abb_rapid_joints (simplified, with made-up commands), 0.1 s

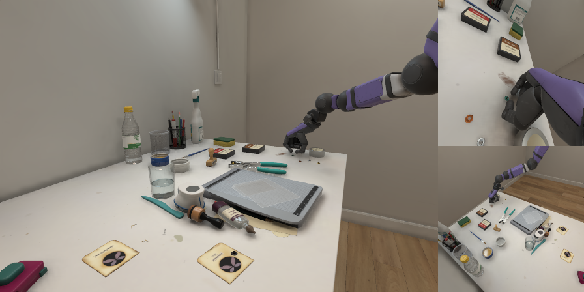R joints 49 22 59 -26 -49 2, 452 -352 7, -3 11 -99, 91 -41 -7, 0, tips 17 34 104, 19 62 104, 6 37 87, -9 31 78, -19 32 70. Torso joints 420. Base. Camera 264 610 282, 48 -84 -25, -87 -49 -2
MoveAbsJ [48.6,22.4,58.8,-26.3,-49.1,2.2], v10, fine, tool0;
g_MoveTo 0.4;
Set_thumb [17.4,33.8,103.9];
Set_index [18.6,61.7,104.2];
Set_middle [6.4,36.7,86.7];
Set_ring [-8.7,31.2,78.4];
Set_little [-18.5,31.9,70.3];
Set_torso [419.7];
Set_base [0.0,0.0,0.0];

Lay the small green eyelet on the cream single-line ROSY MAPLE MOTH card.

MoveAbsJ [48.1,22.3,58.2,-25.6,-48.4,1.9], v40, fine, tool0;
g_MoveTo 1.0;
Set_thumb [17.4,33.5,104.0];
Set_index [18.3,62.4,104.6];
Set_middle [6.3,36.9,86.6];
Set_ring [-8.8,30.9,77.7];
Set_little [-17.7,32.3,70.4];
Set_base [0.0,0.2,0.0];
